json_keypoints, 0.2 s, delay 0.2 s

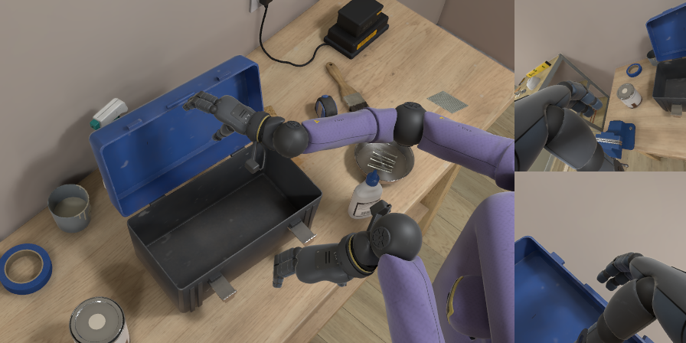R 700 -407 364, 62 -33 -71, 63 -33 71, 78, tips 17 -6 106, 26 87 107, 7 87 107. L 492 15 515, 0 0 -100, -100 0 0, 83, tips 17 11 104, 26 -92 107, 7 -92 107. Camera 614 512 1531, -2 -56 -82, -100 -5 6
{"right": {"points": [625.0, -367.5, 449.1, 669.1, -391.0, 329.5, 730.5, -423.4, 398.7], "thumb": [16.7, -6.4, 105.6], "index": [26.3, 87.3, 106.7], "middle": [7.2, 87.3, 106.7]}, "left": {"points": [492.1, 14.9, 635.5, 440.6, 15.1, 515.6, 543.2, 15.1, 515.3], "thumb": [16.7, 10.8, 104.2], "index": [26.3, -91.8, 106.6], "middle": [7.2, -91.8, 106.6]}}

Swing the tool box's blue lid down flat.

{"right": {"points": [665.5, -412.3, 431.7, 709.7, -435.8, 312.2, 771.0, -468.2, 381.4], "thumb": [16.8, -6.8, 105.9], "index": [26.3, 86.8, 106.0], "middle": [7.2, 87.3, 106.1]}, "left": {"points": [491.9, 14.6, 635.4, 440.5, 14.8, 515.5, 543.1, 14.8, 515.3]}}
